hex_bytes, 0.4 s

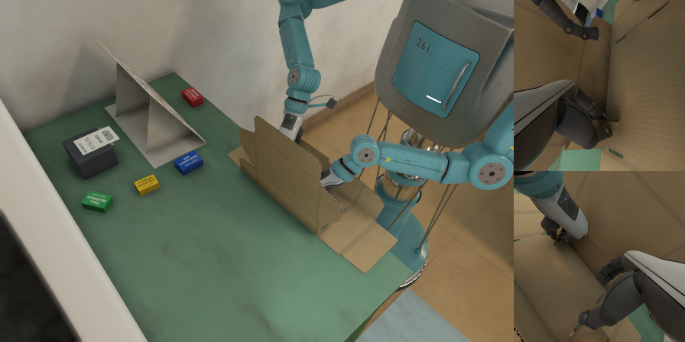R 109 759 749, 10 99 4, -55 9 -83, 64, tips 15 8 125, 21 85 125, 4 88 126. L 167 818 596, -1 94 -34, 100 0 -5, 0, tips 15 -31 123, 20 -42 123, 3 -43 124. Base. Camera 849, 1 74 67, 100 -2 0

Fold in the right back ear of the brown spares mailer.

32277D7E46939A89D158C8008008008008008008017F27FC7FB8007FC800800800FFF800800800800800800800800800800800800
